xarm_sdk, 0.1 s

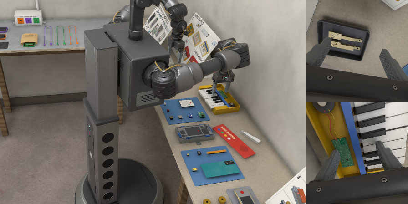R 573 -49 52, 0 0 -100, -99 15 0, 70. L 437 264 130, 0 0 -100, 10 -99 0, 94. Base. Camera -508 -1200 1071, 40 70 -60, 90 -44 8
right.set_servo_cartesian([572.6, -48.5, 52.0, -179.9, 0.2, -98.9])
right.set_gripper_position(540)
left.set_servo_cartesian([437.4, 264.1, 129.9, 179.9, 0.1, 6.0])
left.set_gripper_position(729)
base.move(0.0, 0.0, 0.0)

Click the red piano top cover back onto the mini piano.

right.set_servo_cartesian([557.1, -78.6, 72.8, -179.9, 0.2, -96.9])
right.set_gripper_position(698)
left.set_servo_cartesian([437.0, 263.8, 130.2, 179.9, 0.1, 6.0])
